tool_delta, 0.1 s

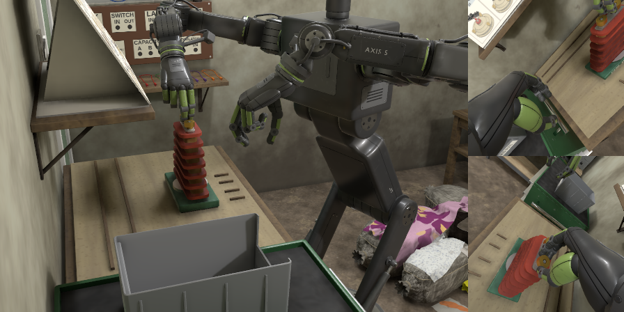R -126 411 1219, 0 100 1, 27 1 -96, 18, tips 15 32 124, 24 64 125, 6 65 125, -10 40 61, -21 40 55. L 44 376 962, 0 100 0, 100 0 4, 35, tips 15 -22 125, 24 -72 125, 6 -72 125, -10 -40 66, -21 -39 60. Base. Camera 630, 0 40 92, 100 1 0

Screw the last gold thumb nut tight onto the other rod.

R501499501500500542485t503518494i498489497m500492498r500500498l500500499 L500500500500500500499t500500500i500501500m500500500r500500499l499500499 B500500500
